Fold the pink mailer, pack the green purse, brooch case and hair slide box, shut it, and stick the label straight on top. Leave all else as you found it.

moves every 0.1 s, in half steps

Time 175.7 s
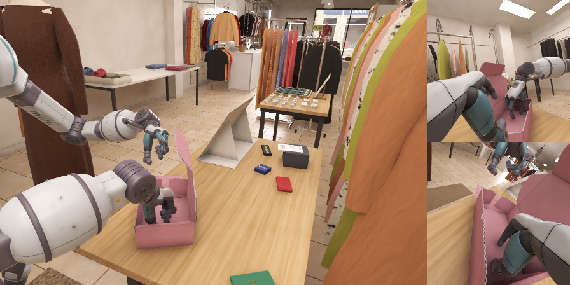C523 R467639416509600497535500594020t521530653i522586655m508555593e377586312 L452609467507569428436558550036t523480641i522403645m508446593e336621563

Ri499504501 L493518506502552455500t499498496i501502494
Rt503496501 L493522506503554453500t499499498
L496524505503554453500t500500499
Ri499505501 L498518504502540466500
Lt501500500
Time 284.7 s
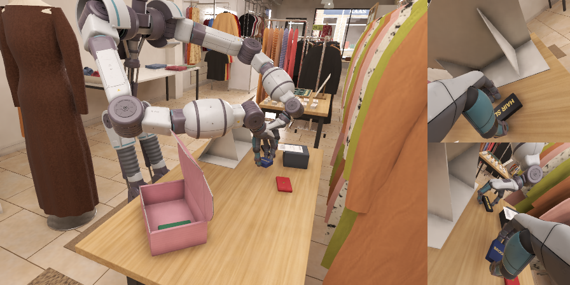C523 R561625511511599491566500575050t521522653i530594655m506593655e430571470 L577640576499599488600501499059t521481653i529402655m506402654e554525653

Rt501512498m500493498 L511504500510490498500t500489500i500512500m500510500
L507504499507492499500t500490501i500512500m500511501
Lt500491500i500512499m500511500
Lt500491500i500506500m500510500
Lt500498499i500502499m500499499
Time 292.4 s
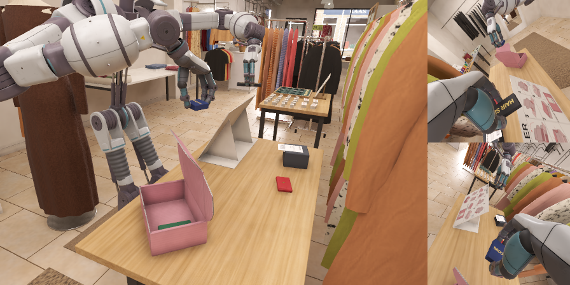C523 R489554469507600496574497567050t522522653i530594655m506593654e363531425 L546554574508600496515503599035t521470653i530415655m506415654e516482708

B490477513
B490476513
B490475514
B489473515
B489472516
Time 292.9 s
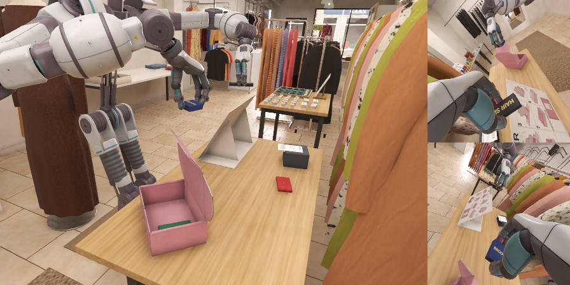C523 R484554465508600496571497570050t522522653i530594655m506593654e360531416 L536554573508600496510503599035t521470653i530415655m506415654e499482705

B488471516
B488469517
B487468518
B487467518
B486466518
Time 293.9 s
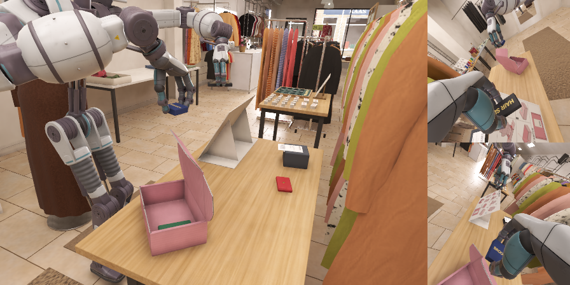C523 R473554453508600497561497579050t522522653i530594655m506593654e356531388 L510554567508600497497503600035t521470653i530415655m506415654e456482693

B484460522
B484460522
B484459522
B484458523
Rt499512498 B483458524
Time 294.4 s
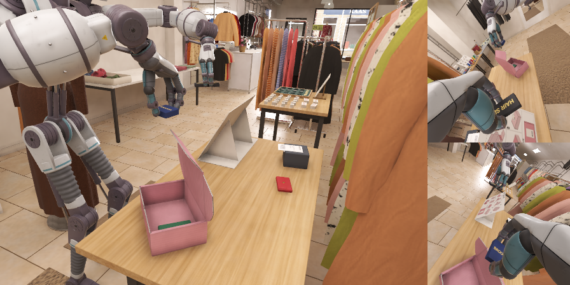C523 R466554445508600498555497584050t522522653i530594655m506593654e355531371 L494554562509600498489503599035t521470653i530415655m506415654e431482683

B483458524
B483457523
B483456524
B483456524
B482455525
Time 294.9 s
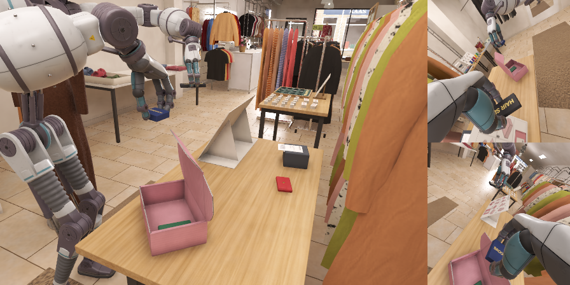C523 R460554436508600499548497588050t522522653i530594655m506593654e356531353 L478554555509600499481503598035t521470653i530415655m506415654e405482670

B482455524
B482455525
B483455525
B483455525
B483455525
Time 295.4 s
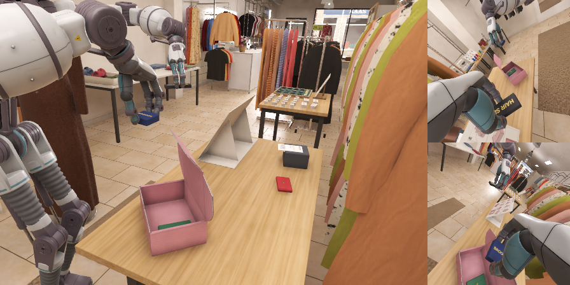C523 R455554427509600499540497592050t522522653i530594655m506593654e358531334 L463554546509600499472503596035t521470653i530415655m506415654e380482655

B482455525
B482455525
B482455524
B483456524
B483456524
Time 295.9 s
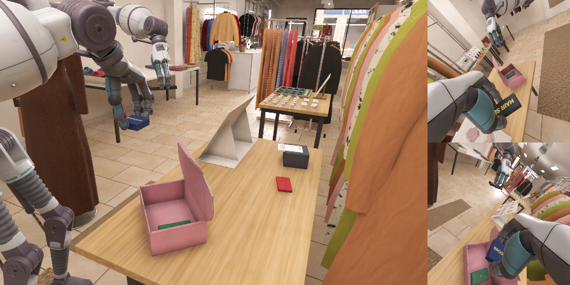C523 R450553416509600500532497595050t522522653i530594655m506593654e362531316 L448554536509600500464503593035t521470653i530415655m506415654e356482637

B483456524
B483456524
B483457524
B483458524
B483458523
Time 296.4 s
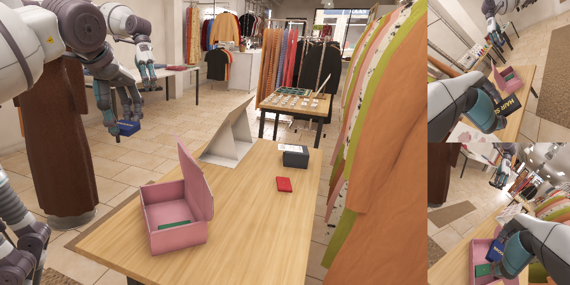C523 R447554407508600501524497597050t522522653i530594655m506593654e368531299 L436554526509600501457503590035t521470653i530415655m506415654e334482618

B484459523
B484459522
B484460522
B484461522
B485462522
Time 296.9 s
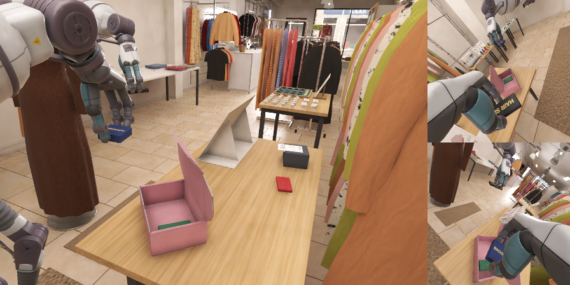C523 R445554397508600501517497599050t522522653i530594655m506593654e374531283 L424554515509600502450503587035t521470653i530415655m506415654e315482599

B485462521
B486463520
B486465519
B486466519
B486467518
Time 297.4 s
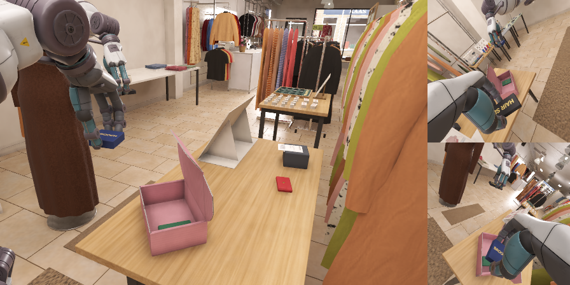C523 R443554387508600502509497600050t522522653i530594655m506593654e380531270 L413554503508600502443503582035t521470653i530415655m506415654e300482581

B487467518
B488469517
B488470517
B489471516
B489472515
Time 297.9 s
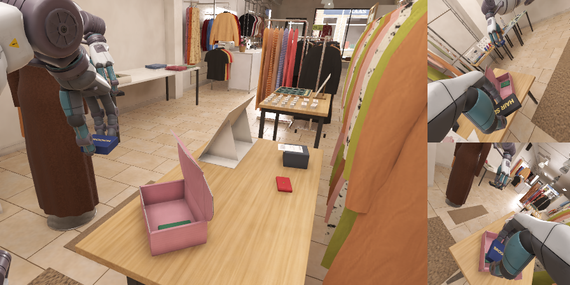C523 R442554380508600503503497600050t522522653i530594655m506593654e387531259 L405554494508600503438503579035t521470653i530415655m506415654e287482564

B490474514
B490475514
B490476513
B491478512
B492480511
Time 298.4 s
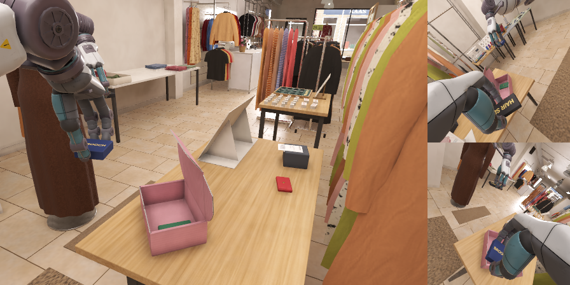C523 R442554374508600503498497600050t522522653i530594655m506593654e392531250 L399554486508600503435503576035t521470653i530415655m506415654e279482550

B492481511
B492482510
B493484509
B494485508
B495487508
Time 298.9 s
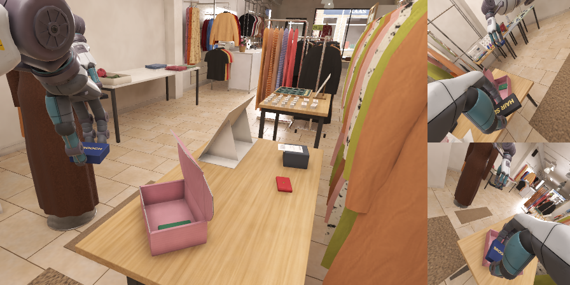C523 R442554369508600503495497600050t522522653i530594655m506593654e396531244 L395554480508600503432503573035t521470653i530415655m506415654e273482540

B495488507
B496490506
B497491504
B497493503
B498495503
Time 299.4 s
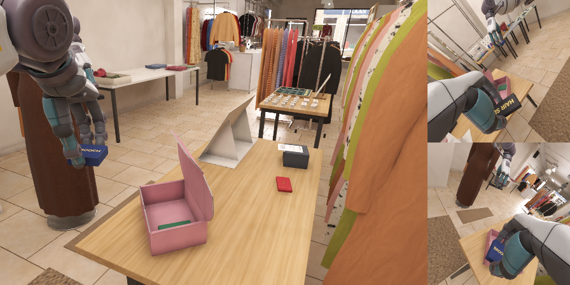C523 R442554367508600503493497600050t522522653i530594655m506593654e399531241 L393554476508600504431503572035t521470653i530415655m506415654e270482534

B498497502
hold
hold
hold
hold
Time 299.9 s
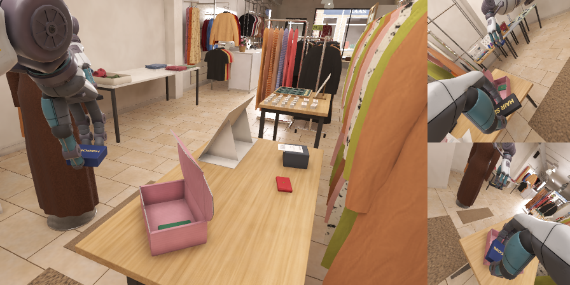C523 R442554367508600503492497600050t522522653i530594655m506593654e399531240 L393554476508600504431503572035t521470653i530415655m506415654e269482534

hold
Rt501512498
hold
hold
R519534536500494496500
R537568570501488494500
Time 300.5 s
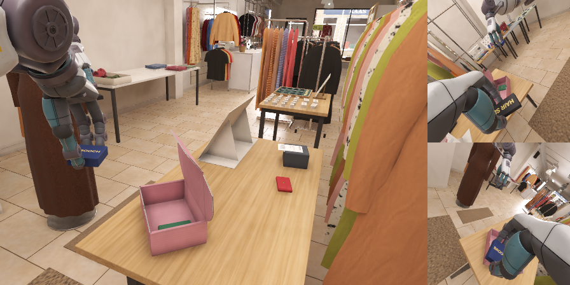C523 R443555368509600504491497600050t522522653i530594655m506593654e400532242 L393554476508600504431503572035t521470653i530415655m506415654e269482534

R548594592501484494500
R550594591499486491500
R546594587500486489500
R541596583502486490500
R540596580502486490500
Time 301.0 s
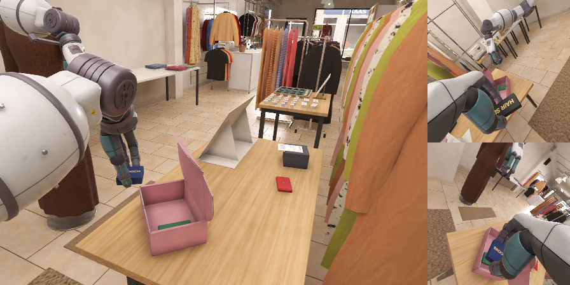C523 R455579390514599505478498598050t522522653i530594655m506593654e408549264 L393554476508600504431503572035t521470654i530415655m506415654e269482534

R542602581502486490500
R542604579500486489500
R541606578499486491500
R539606577501488492500
R536600570501488492500
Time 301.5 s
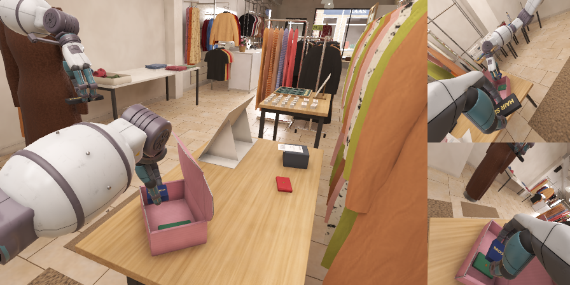C523 R466605410520598508467499594050t522522653i530594655m506593654e410560286 L393554476508600504431503572035t521470653i530415655m506415654e269482534

R522566544e502518551
R509524519t499511498e503502519
R501500503502500496500
hold
R498502499
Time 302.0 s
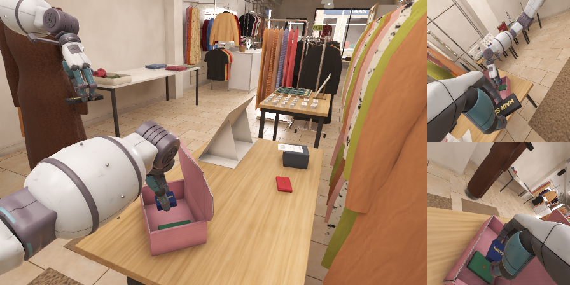C523 R468613415522597509464500593050t522522653i530594655m506593654e411562292 L393554476508600504431503572035t521470653i530415655m506415654e269482533

hold
hold
R503500503
hold
hold
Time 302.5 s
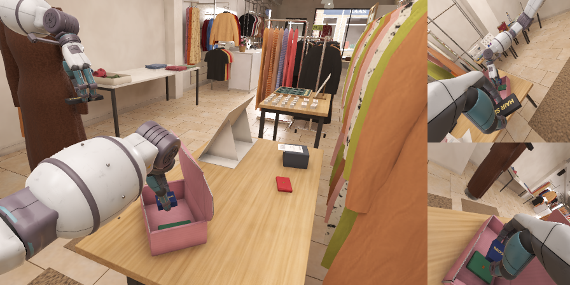C523 R469613416523597509464500593050t522522653i530594655m506593654e411562293 L393554476508600504431503572035t521470653i530415655m506415654e269482534

hold
R506528501498500504500
R515556500496500509500
R518578499495500511500
R520572500495500511500
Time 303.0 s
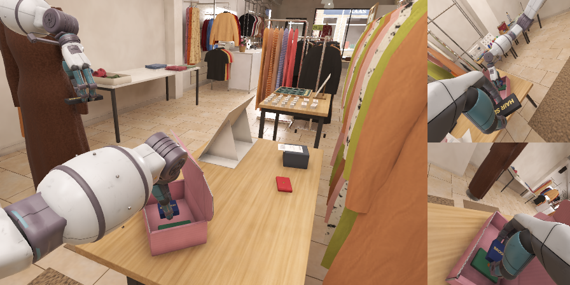C523 R471622416518598507464500593050t522522653i530594655m506593654e410564297 L393554476508600504431503572035t521470653i530415655m506415654e269482534

R515564500496500509500
R511552500
R504540500499500502500
R500530500
R500514500
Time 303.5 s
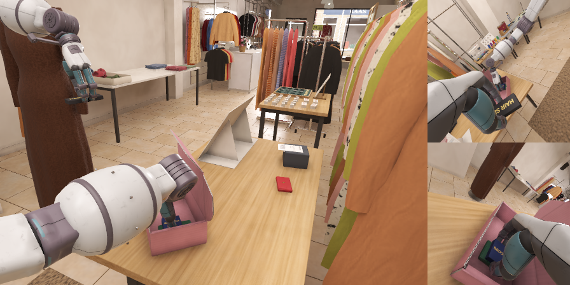C523 R473635416513599505463500593050t522522653i530594655m506593654e409567304 L393554476508600504431503572035t521470653i530415655m506415654e269482533

hold
hold
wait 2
Rt500506500i500498500m500497499
Rt501500500i500499500m500499500
Rt500499500i500501500m500501500
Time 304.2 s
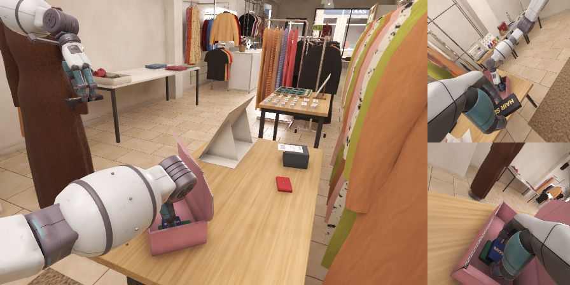C523 R473635416513599506464500593052t522521653i530594655m506593654e409568304 L393554476508600504431503572035t521470653i530415655m506415654e269482533

hold
Rt500499500i500501500m500501500
Ri500502500m500501500
R500500500t500495500i500506500m500505500
Rt500494500i500507500m500508500
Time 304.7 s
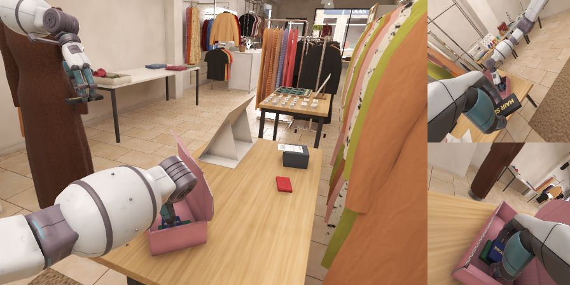C523 R473635416513599505464500593057t522519653i530597655m506596654e409568304 L393554476508600504431503572035t521470653i530415655m506415654e269482534

Rt500496500i500504500m500506500 Lt502487497i499508498m501503499
hold
hold
hold
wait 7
R499502497
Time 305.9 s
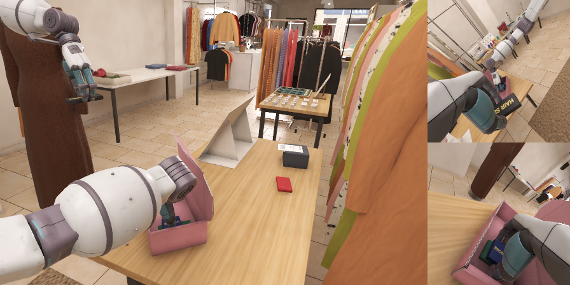C523 R473635416513599505464500593066t522515653i530601655m506601654e409568304 L393554476508600504431503572035t522470653i529415655m507415654e269482533

hold
hold
hold
R498470499501500498500
R494438498502500496500
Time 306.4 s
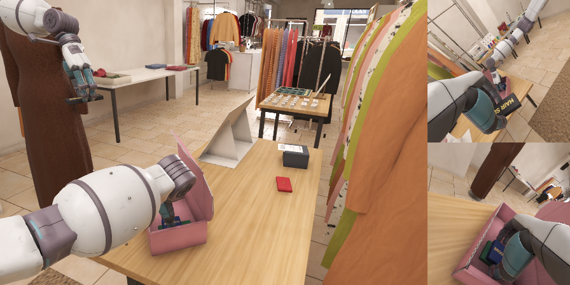C523 R473632415514599506464500593066t522515653i530601655m506601654e409568303 L393554476508600503431503572035t522470653i529415655m507415654e269482534

R491404496505502489500e512472451
R483394488505502487500
R481396459503506493500
R482408425502512501500
R485424398501518507500
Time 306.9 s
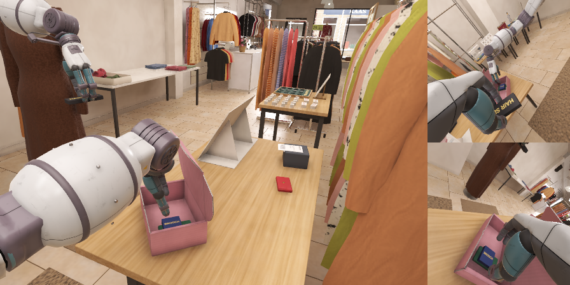C523 R469608405520598507469500595066t522515653i530601655m506601654e410560286 L393554476508600503431503572035t522470653i529415655m507415654e269482533

R484432384502520512500 L507504494
R484442376500522515500 L538524477503506497500
R485452372500522515500 L572548459504512495500
R487464368498524514500 L593564446504514495500e623498492
R489474373498522514500 L597566446505514493500e626502486
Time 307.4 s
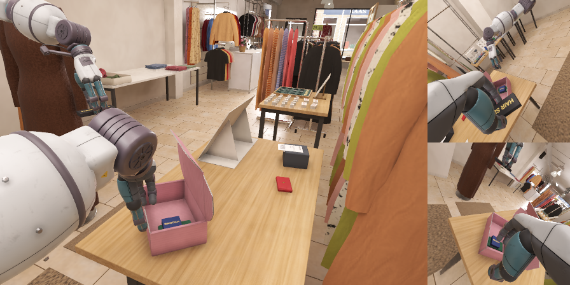C523 R465595377512599504487497599066t522515653i530601655m506601654e402551257 L404562469510599505435503576035t522470653i529415655m507415654e285482533

R492484416500514511500e472462429 L594566447506514492500t501488497e622508480
R493496466 L590570447506516492500e619520475
L589568449506514492500e616526469
L590572452506514492500e611532465
R502504501 L588578451505514493500e606542460
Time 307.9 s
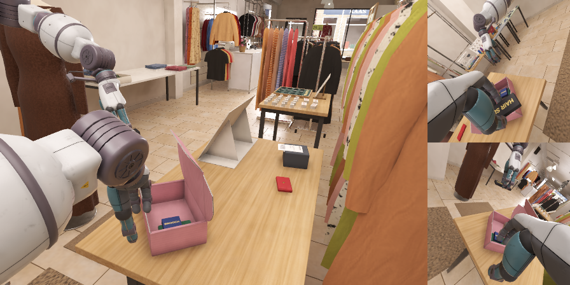C523 R463594367508600504493497600066t522515653i530601655m506601654e398546248 L430581456517598508447502585035t522470653i529415655m507415654e315487526

L589574449506514492500e601546456
L586574447506514492500e597552452
L583578448506514492500e591560450
L583580453503512493500e584564445
L585580454503512493500e581568439
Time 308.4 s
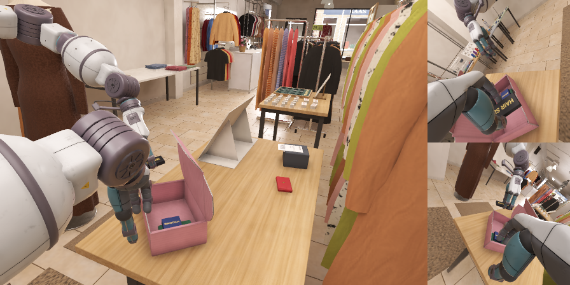C523 R463593367508600504493497600066t522515653i530601655m506601654e399546248 L452601443522597510457501590035t522470653i529415655m507415654e339501514

L585582454506512492500e574574434
L578578455506512492500e566574432
L549552471e540548456
L520518489502504496500e516516483
L501500503
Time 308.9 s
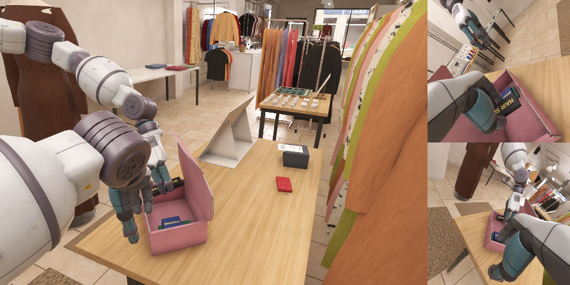C523 R464594367508600504493497600066t522515653i530601655m506601654e399546248 L465614436526596511464500593035t522470653i529415655m507415654e353515501

hold
hold
hold
hold
R501504498 L503500499t500488498i501508498
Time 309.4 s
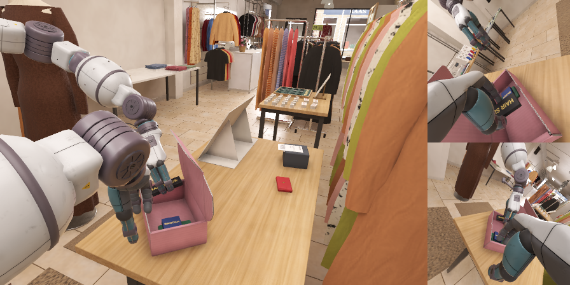C523 R464594367508600504493497600066t522515653i530601655m506601654e398546248 L465614436527596511464500593035t522470653i529415655m507415654e352515501

R501502498
hold
hold
hold
L507534505496500509500
L512566507493500517500
